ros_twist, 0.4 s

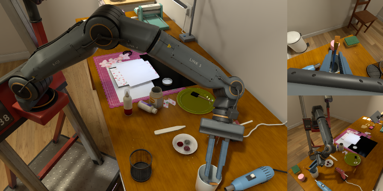R 806 -12 900, 12 -70 -71, -99 -17 0, 24. Camera 767 -433 1555, -32 67 -67, 90 43 0

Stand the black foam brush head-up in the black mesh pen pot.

twist: {linear: {x: -0.050, y: 0.168, z: 0.049}, angular: {x: -0.05, y: 0.00, z: 0.24}}
gripper: {position: 0.029}
